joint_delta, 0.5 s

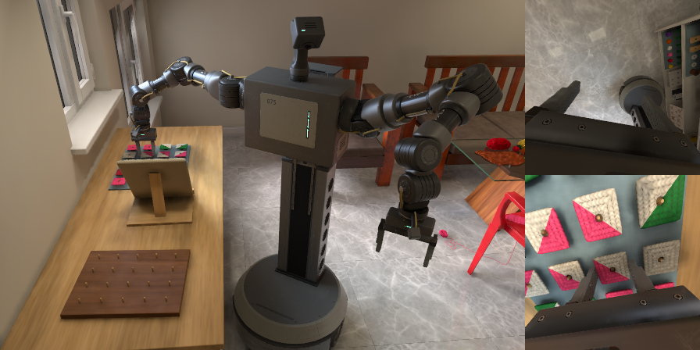R joints 89 119 -115 82 -65 4 21, 54 -764 31, 0 0 -100, 54 -84 0, 55. L joints -34 131 16 110 -55 23 135, 447 481 229, 0 0 -100, 0 -100 0, 110. Torso joints 719. Base. Camera 1340 531 947, -76 -40 -51, -47 88 1

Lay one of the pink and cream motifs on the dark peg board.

R473505555524469500516485 L499500500499500500500500 B500500500
